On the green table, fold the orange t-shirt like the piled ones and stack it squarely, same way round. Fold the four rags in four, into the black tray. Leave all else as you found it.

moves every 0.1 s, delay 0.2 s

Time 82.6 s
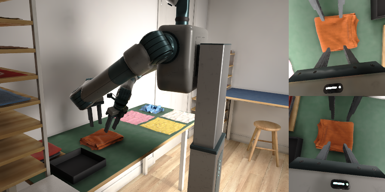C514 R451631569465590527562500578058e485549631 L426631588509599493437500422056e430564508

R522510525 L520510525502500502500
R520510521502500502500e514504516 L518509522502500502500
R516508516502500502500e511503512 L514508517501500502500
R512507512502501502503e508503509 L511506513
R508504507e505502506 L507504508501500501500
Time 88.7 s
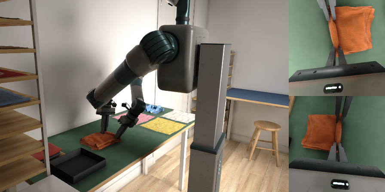C514 R459648579449584518561521577008e490548639 L435649597491598481439479423010e444569526

R500496497 L499495497500500500500
R500490496501500499500e502500503 L498488496500500499500
R498482494e503500505 L496479494501500499500
R497475493502500498500e500496503 L495471493502500498500
R495470492502500498500e494489499 L495467492503500498500
R494468490503500498500e488483496 L494465491503500498500
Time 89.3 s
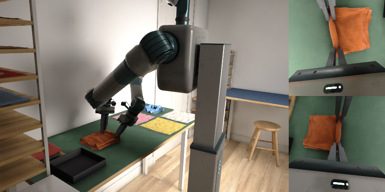C514 R458645578450585518561520577008e491548640 L434646596492598481439480423009e443568525

R492467488503500498500e484480491 L493465488503500498500
R491467487503500498500e482479488 L491465487503500498500
R490466485503500498500 L490466485503500498500
R489467484503500498500 L489467484503500497500
R489467483504500498500 L489468483e481486480
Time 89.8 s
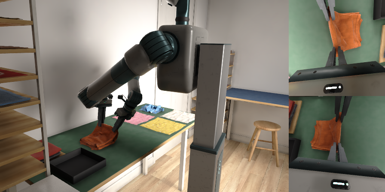C514 R455633575452585521561515577008e486542638 L431633593494599485438485423009e436565518

R488468482504500498500 L488469483503500497500e478481479
R488470482503500497500 L487470482e476476479
R487471481503500498500 L487471481503500498500e478478477
R486473480503500498500 L486472480503500498500e480480476
R486473479503500498500e481474475 L486473479503500497500e481479475
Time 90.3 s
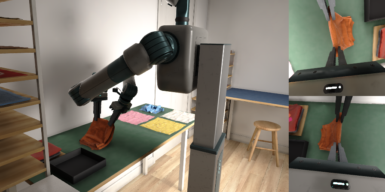C514 R450622569455586525562510578008e479535631 L426622586497599489438490422009e428560510

R485473478503500498500e481472474 L485473478e480476474
R485473478503500498500e483473474 L485474478502500497500e482477474
R485473478502500498500e486478476 L485473478502500498500e484480475
R486473479502500498500 L485473479502500498500e487483476
R486473480502500498500 L486472480502500498500e486478477
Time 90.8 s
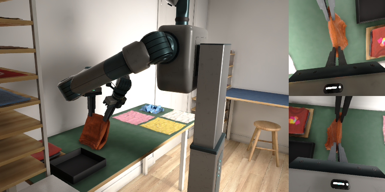C514 R444612561458586528562505578008e472526622 L420612579500600492438494422009e420552500

R487472480 L486471480e485473477
R487471480502500499500 L487471480502500499500e486473478
R487471481 L487471481502500499500
R488472483502500499500 L488473483
R490476485 L490475485501500499500
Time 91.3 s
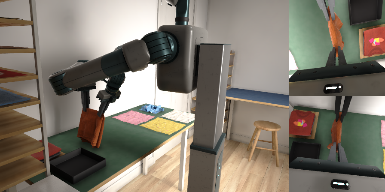C514 R438601553460586530562502578008e468518614 L414601571502600495438498422009e414543491

R493480488 L492480489
R495484492 L495484492
L497490495
R499494498
hold
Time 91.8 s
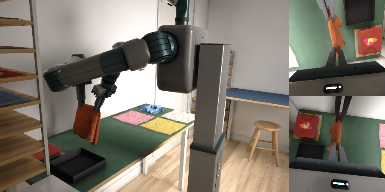C514 R434593548460586531562500578008e465513609 L410593566504600497438500422009e411538484

hold
hold
hold
hold
hold
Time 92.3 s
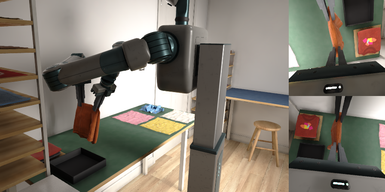C514 R434592548460586531562500578008e465512608 L409593565504600496438499422009e411537484

R503499501 L502499502
hold
hold
R502499501
hold
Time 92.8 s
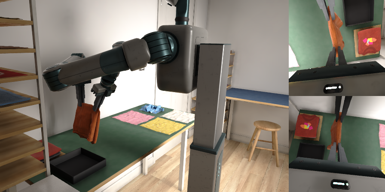C514 R434592548460586531562500578008e465512608 L410593566504600496438499422009e411537484

hold
hold
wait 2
R501499501 L501498500501499500500
R498497502501498499500 L497497499501497500500
R494495503502495499500 L491495498502494499500
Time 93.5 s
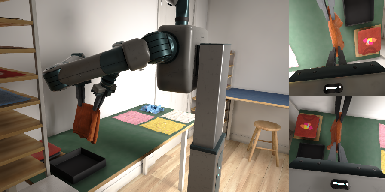C514 R434592548460586531562500578008e465512608 L410593566504600496438499422009e411537484

R487492505503490499500 L482493496503490499500
R482491506503486499500 L474490494504487499500
R478490508504484499500 L469489492504484499500
R476489508504483499500 L467489491504483499500
R476490508504483499500 L468490491504482499500
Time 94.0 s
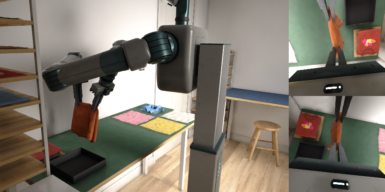C514 R430591549459586530556498583008e466510610 L405591565505600499444502417009e410536482

R475490507504482499500 L468491491504482500500
R475492507504482499500e504486513 L469492490504482500500
R474493507504482500500e503485511 L469493490505483500500e499496488
R474495506504482500500 L470495489505483500500
R473496506504483501500 L470495489505482501500
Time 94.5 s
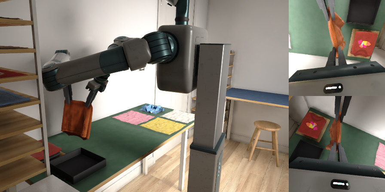C514 R421588552454585525535492593008e467504614 L392588562506600506465508407009e410535477

R472496506504483501500 L471497488504482502500
R472496506504482502500 L470497488504482503500
R472496506504482501500 L470497488504483503500
R472497505504482502500 L471497488504483502500
R471497505504482502500 L472497487504482502500
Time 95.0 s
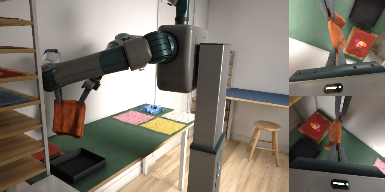C514 R410586554449584519514487598007e468500618 L380587557503599513487513402009e410534471

R471498505504482502500 L472498486504482502500
R470497504504483502500e502497505 L472497486505482502500
R471497504504483501500e501496502 L473498486505483502500
R473497503504484501500e501497502 L476498487504484502500
R476498503504486501500e501497501 L479498488503486502500
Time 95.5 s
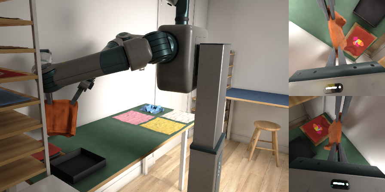C514 R398586557444582511491481598007e469498621 L368586553498598518509519402009e410534466

R481498502503488502500 L484498491503488502500
R486498502502491501500 L488498493502491502500
R492498501501494501500 L493498496
hold
hold
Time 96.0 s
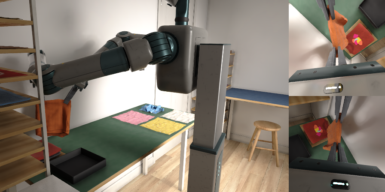C514 R389586558442581504474476593007e470497621 L360586549492597522526524407009e410535462

R501499501 L501498500500499500500
hold
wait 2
Le501504506
Le504514510
Le506524516
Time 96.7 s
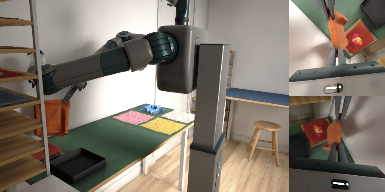C514 R387586558442581503471476593007e470497621 L359586548491597522529524407009e410535462

Le509532520
Le510534524
Le511533526
Le512532528
Le512530530
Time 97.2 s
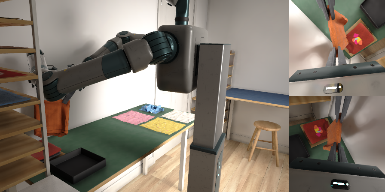C514 R387586558442581503471476593007e470497621 L359585548491597523529524407009e413543466

Le513529532
Le513527534
Le514524536
Le514522537
Le514519538
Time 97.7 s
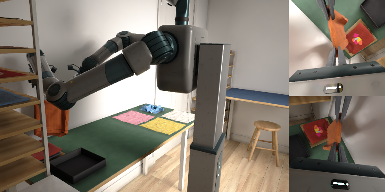C514 R387586558442581503471476593007e470497621 L359585548491597523529525407009e418555476

Le514516537
Le510511530
hold
hold
hold
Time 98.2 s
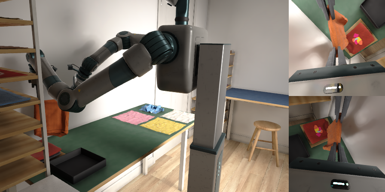C514 R387586558442581503471476593007e470497621 L359585548491597523528525407009e424563489

hold
hold
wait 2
R501499501 L501499500
R494499502500497500500 L496499499500497500500
R486499503500495501500 L489499497500495501500
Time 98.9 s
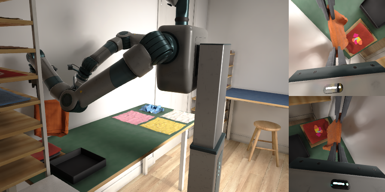C514 R387586558442581503471476593007e470497621 L359586548491597522529524407009e425564491

R474499505501491501500 L480498495500491501500
R464499506501488501500 L473499492501488502500
R458499506501485502500 L469498489501485502500
R456499505500484502500 L469499487501484502500
R458498504500484503500e496513491 L471499486501484502500
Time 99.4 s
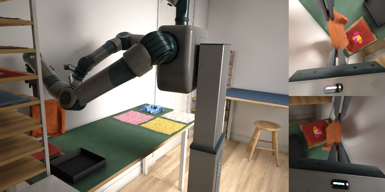C514 R379586559442581499463475589007e469498621 L352586546489597522537525410009e423562491

R460498502500484503500e495514487 L473499485500484502500
R463498500500484503500 L475499484500484503500
R466499498501484503500 L477499483500484503500
R468499495501484503500 L478500482501484502500
R471500492501484502500 L479500482501484502500
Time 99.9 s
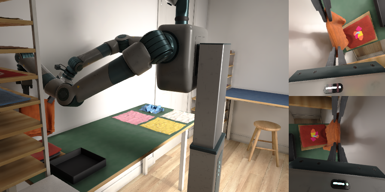C514 R363586561441580486446474580007e468502617 L341586541482596520554526420008e421557491

R474500489501484502500 L480500481501484502500
R478501486500484502500 L482501481500484502500
R481504484500485503500 L484503479500485502500
R484508483500486504500 L486507479500486502500
R486513483499488504500 L489512479501488502500
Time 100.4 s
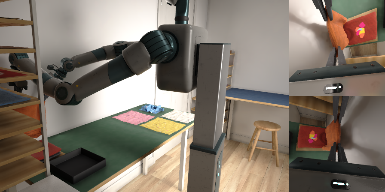C514 R351587557444579475431472567007e465511609 L332587534476596516569528433008e420556490

R489516485499489504500 L493516480501490502500
R492516488499492503500 L496516483501492502500
R496513491500494502500 L498513486
R499508494500496502500 L500508492500496501500
R502503497500498501500 L501503496
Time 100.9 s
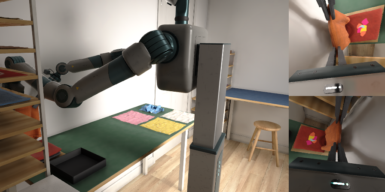C514 R345592551445576466423470556007e464523595 L328592527472595514577531444008e421558487

R504500500
hold
hold
hold
hold
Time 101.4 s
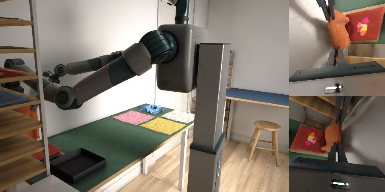C514 R343594550445576465422469554007e464525588 L327594525471595513578531446008e422559486

hold
hold
L502498500500500500500
hold
hold
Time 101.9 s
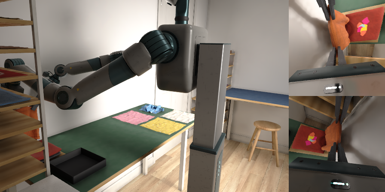C514 R343594550445576465422469554007e464525588 L327594525471595513578531446008e422559486

hold
hold
hold
hold
hold
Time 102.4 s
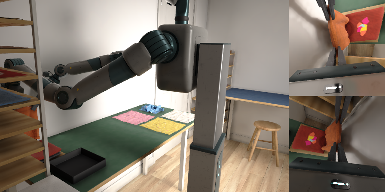C514 R343594550445576465422469554007e464525588 L327594525472595513578531446008e421559486

hold
R507501499 L504502499
R510506498 L506506497
R514511495501500501500 L510512494501500501500
R517514493501500502500 L514515492
R520514490502499503500 L517515490502500502500
R522513489502499503500 L520514489502500503500
